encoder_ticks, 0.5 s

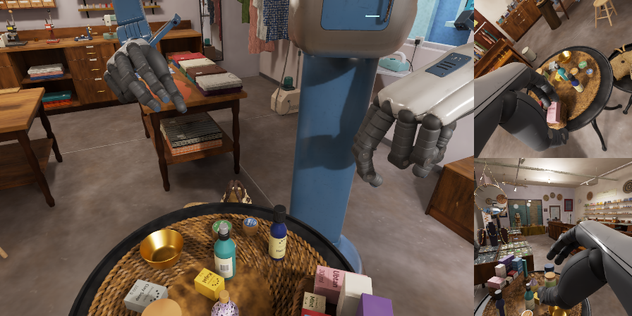R joints 2 101 -38 125 91 23 28, 606 -376 1329, 39 67 -63, 88 -8 47, 61, tips 21 23 177, 34 105 178, 9 106 178, -14 57 94, -30 56 85. L joints 52 34 -51 107 70 -76 -11, 685 48 1275, 0 1 -100, -37 93 0, 61, tips 22 -24 177, 33 -105 178, 9 -106 178, -14 -57 93, -30 -55 84. Torso joints 708. Camera 1130 -97 1536, -83 -22 -51, -24 97 -2
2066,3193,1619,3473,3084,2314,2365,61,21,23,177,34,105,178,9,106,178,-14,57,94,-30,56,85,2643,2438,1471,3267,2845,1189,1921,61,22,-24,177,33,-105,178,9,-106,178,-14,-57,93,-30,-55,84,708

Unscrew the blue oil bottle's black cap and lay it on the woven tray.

2041,2990,1591,3477,3179,2494,2193,56,21,28,177,34,105,177,9,105,178,-14,57,94,-30,55,85,2694,2350,1443,3123,3019,1114,1582,56,21,-28,177,33,-105,178,9,-106,178,-14,-57,94,-30,-55,85,708
